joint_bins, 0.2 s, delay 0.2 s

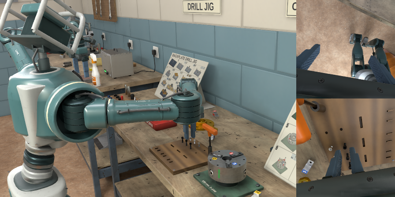R joints 87 33 -92 86 -92 86 -28, 517 -154 77, 0 0 -100, -99 16 0, 19. L joints 16 123 14 126 -46 93 -143, 269 318 312, 0 0 -100, 0 -100 0, 110. Torso joints 391. Base. Camera -233 -1080 628, 50 81 -31, 84 -54 -7

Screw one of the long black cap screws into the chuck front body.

127 128 128 128 127 127 128 44 128 128 128 128 128 128 128 255 128 128 128 128
